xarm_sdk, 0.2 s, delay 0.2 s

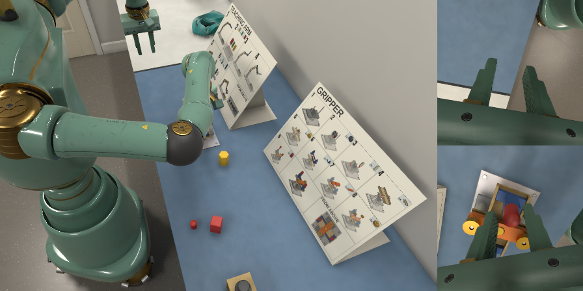R 484 -81 132, -1 -1 -100, -83 -56 1, 32. L 373 174 259, 0 1 -100, -100 0 0, 33. Base. Camera 316 -755 847, 20 61 -77, 95 -31 0
right.set_servo_cartesian([483.5, -81.3, 132.4, 179.5, -0.1, -56.1])
right.set_gripper_position(246)
left.set_servo_cartesian([373.3, 174.1, 259.4, -179.8, 0.6, -90.2])
left.set_gripper_position(255)
base.move(0.0, 0.0, 0.0)

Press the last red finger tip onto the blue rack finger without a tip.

right.set_servo_cartesian([484.1, -81.2, 146.8, 179.5, 0.0, -56.0])
right.set_gripper_position(235)
left.set_servo_cartesian([373.4, 174.1, 259.2, -179.7, 0.6, -90.2])
